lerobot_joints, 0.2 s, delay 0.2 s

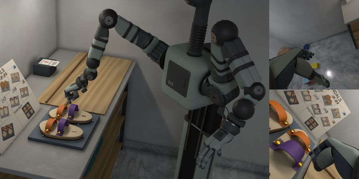R joints 131 26 -13 117 16 26 18, 438 -436 86, 1 1 -100, 70 -71 0, 0, tips 17 37 68, 14 41 105, 5 36 62, -8 34 56. L joints 159 1 -75 134 -57 -13 -44, 327 415 297, -1 -1 -100, -100 -1 1, 81, tips 13 10 103, 18 -89 104, 3 -90 105, -11 -90 102. Torso joints 764. Base. Camera 1120 1014 1051, -53 -70 -48, -83 56 9
{"right_j1.pos": 130.7, "right_j2.pos": 25.9, "right_j3.pos": -13.4, "right_j4.pos": 116.8, "right_j5.pos": 16.1, "right_j6.pos": 26.4, "right_j7.pos": 17.9, "right_grip.pos": 0, "right_thumb_x.pos": 17.4, "right_thumb_y.pos": 37.1, "right_thumb_z.pos": 67.7, "right_index_x.pos": 14.4, "right_index_y.pos": 40.5, "right_index_z.pos": 104.7, "right_middle_x.pos": 5.4, "right_middle_y.pos": 36.5, "right_middle_z.pos": 62.4, "right_ring_x.pos": -8.2, "right_ring_y.pos": 33.8, "right_ring_z.pos": 55.6, "left_j1.pos": 158.9, "left_j2.pos": 1.3, "left_j3.pos": -75.1, "left_j4.pos": 134.0, "left_j5.pos": -56.8, "left_j6.pos": -13.0, "left_j7.pos": -44.0, "left_grip.pos": 100, "left_thumb_x.pos": 12.6, "left_thumb_y.pos": 10.3, "left_thumb_z.pos": 103.3, "left_index_x.pos": 17.7, "left_index_y.pos": -89.0, "left_index_z.pos": 104.3, "left_middle_x.pos": 3.4, "left_middle_y.pos": -89.5, "left_middle_z.pos": 105.3, "left_ring_x.pos": -10.5, "left_ring_y.pos": -90.1, "left_ring_z.pos": 102.1, "t1.pos": 764.0, "forward.pos": 0.0, "left.pos": 0.0, "turn_left.pos": 0.0}

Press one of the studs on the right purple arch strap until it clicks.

{"right_j1.pos": 128.1, "right_j2.pos": 24.5, "right_j3.pos": -11.1, "right_j4.pos": 121.9, "right_j5.pos": 18.6, "right_j6.pos": 32.4, "right_j7.pos": 22.7, "right_grip.pos": 0, "right_thumb_x.pos": 18.1, "right_thumb_y.pos": 37.8, "right_thumb_z.pos": 68.3, "right_index_x.pos": 14.2, "right_index_y.pos": 40.5, "right_index_z.pos": 105.0, "right_middle_x.pos": 5.7, "right_middle_y.pos": 36.7, "right_middle_z.pos": 63.2, "right_ring_x.pos": -8.3, "right_ring_y.pos": 34.0, "right_ring_z.pos": 55.6, "left_j1.pos": 158.8, "left_j2.pos": 1.4, "left_j3.pos": -75.0, "left_j4.pos": 133.9, "left_j5.pos": -56.8, "left_j6.pos": -12.9, "left_j7.pos": -44.0, "left_grip.pos": 100, "left_thumb_x.pos": 12.6, "left_thumb_y.pos": 10.3, "left_thumb_z.pos": 103.3, "left_index_x.pos": 17.7, "left_index_y.pos": -89.0, "left_index_z.pos": 104.3, "left_middle_x.pos": 3.4, "left_middle_y.pos": -89.5, "left_middle_z.pos": 105.3, "left_ring_x.pos": -10.6, "left_ring_y.pos": -90.1, "left_ring_z.pos": 102.1, "t1.pos": 764.2, "forward.pos": -0.2, "left.pos": -0.2, "turn_left.pos": 0.0}
